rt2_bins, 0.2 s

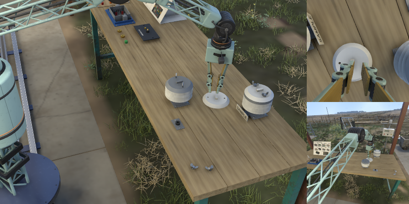R 632 -859 78, -1 1 -100, -36 93 2, 21. Base. Camera -789 -1374 1201, 66 40 -63, 52 -85 1

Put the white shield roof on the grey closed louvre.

0 132 120 118 128 129 141 225 128 128 128
